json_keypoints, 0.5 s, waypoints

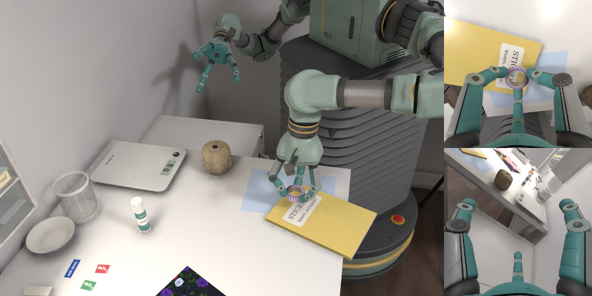R 431 -188 234, 65 71 -27, 76 -64 13, 142, tips 0 -82 147, 71 41 147, -71 41 147. L 478 315 178, 12 4 -99, 93 -35 10, 35, tips 0 25 146, 23 -13 146, -22 -12 146. Camera 872 837 811, -32 -72 -61, -88 47 -9
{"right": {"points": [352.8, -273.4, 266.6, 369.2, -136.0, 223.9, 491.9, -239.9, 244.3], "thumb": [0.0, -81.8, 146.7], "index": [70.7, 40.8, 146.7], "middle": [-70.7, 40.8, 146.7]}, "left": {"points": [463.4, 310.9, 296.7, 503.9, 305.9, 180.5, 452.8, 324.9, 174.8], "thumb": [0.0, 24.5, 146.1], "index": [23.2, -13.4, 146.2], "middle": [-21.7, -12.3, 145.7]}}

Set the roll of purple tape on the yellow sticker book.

{"right": {"points": [352.7, -273.4, 266.5, 369.1, -136.0, 223.9, 491.8, -240.0, 244.4]}, "left": {"points": [463.7, 308.3, 267.9, 497.1, 305.8, 151.0, 460.2, 319.6, 146.9], "thumb": [0.0, 19.5, 144.2], "index": [16.2, -9.3, 143.2], "middle": [-15.7, -10.3, 143.7]}}
